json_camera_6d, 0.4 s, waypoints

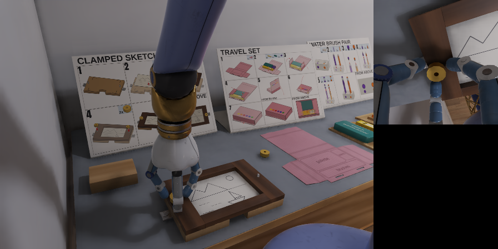R -22 147 500, -1 90 44, 92 18 -35, 34, tips 0 -25 146, 21 13 147, -22 13 146. Base. Camera 396, 1 -90 -43
{"arm": {"position": [-0.022, 0.147, 0.500], "rotation": [0.390, -0.406, 0.826, 0.921, 0.178, -0.347], "gripper": 0.034, "thumb": [0.000, -0.025, 0.146], "index": [0.021, 0.013, 0.147], "middle": [-0.022, 0.013, 0.146]}, "base": [0.000, 0.000, 0.000]}

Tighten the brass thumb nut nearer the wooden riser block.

{"arm": {"position": [-0.022, 0.147, 0.500], "rotation": [-0.471, -0.390, 0.791, 0.882, -0.199, 0.427], "gripper": 0.034, "thumb": [0.000, -0.025, 0.146], "index": [0.022, 0.013, 0.146], "middle": [-0.022, 0.012, 0.146]}, "base": [0.000, 0.000, 0.000]}
